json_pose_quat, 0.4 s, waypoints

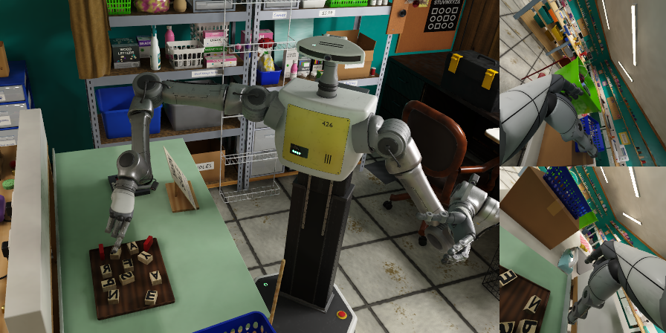R 682 -398 234, 41 -11 -90, 77 58 28, 74, tips 9 -10 133, 16 112 134, 7 47 80, -11 43 72. L 484 438 468, 74 -67 12, -67 -70 24, 104, tips 9 10 133, 25 -112 135, 6 -113 135, -11 -113 131. Base. Camera 1507 389 1199, -77 -35 -53, -44 90 6
{"right": {"position": [0.682, -0.398, 0.234], "rotation": [0.214, 0.457, 0.862, 0.048], "gripper": 0.074, "thumb": [0.009, -0.010, 0.133], "index": [0.016, 0.112, 0.134], "middle": [0.007, 0.047, 0.080], "ring": [-0.011, 0.043, 0.072]}, "left": {"position": [0.484, 0.438, 0.468], "rotation": [0.353, 0.644, -0.160, 0.659], "gripper": 0.104, "thumb": [0.009, 0.010, 0.133], "index": [0.025, -0.112, 0.135], "middle": [0.006, -0.113, 0.135], "ring": [-0.011, -0.113, 0.131]}, "base": [0.000, 0.000, 0.000]}

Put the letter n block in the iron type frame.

{"right": {"position": [0.690, -0.400, 0.189], "gripper": 0.057, "thumb": [0.011, 0.002, 0.134], "index": [0.016, 0.098, 0.135], "middle": [0.006, 0.047, 0.081]}, "base": [0.001, 0.000, 0.001]}
